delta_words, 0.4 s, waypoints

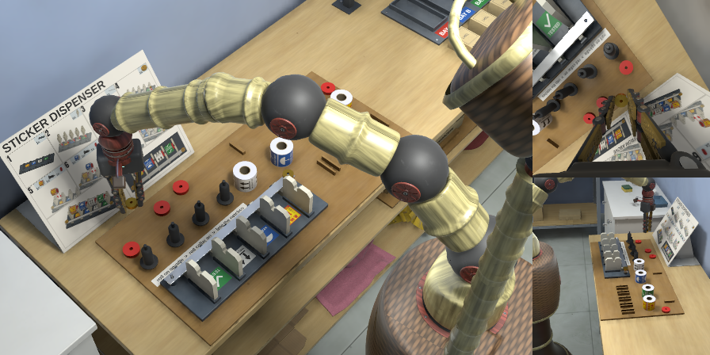R -314 1365 1007, 0 100 0, -99 0 -16, 25. Base. Camera 1492, 0 79 62, 100 1 0

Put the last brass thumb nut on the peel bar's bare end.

R right 20 up 6 near 34 ccw 30 close 10 B500500500
